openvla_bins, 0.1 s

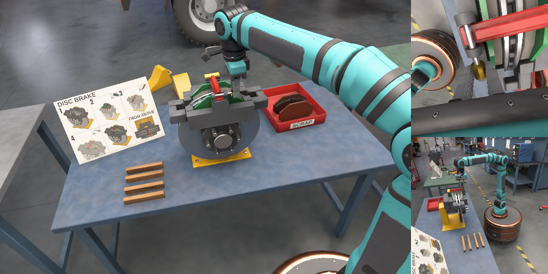R 99 -151 873, 11 74 67, -16 -65 74, 21. Base. Camera 861, -10 -74 -67

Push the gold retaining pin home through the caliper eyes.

125 129 128 128 128 128 0 128 128 128
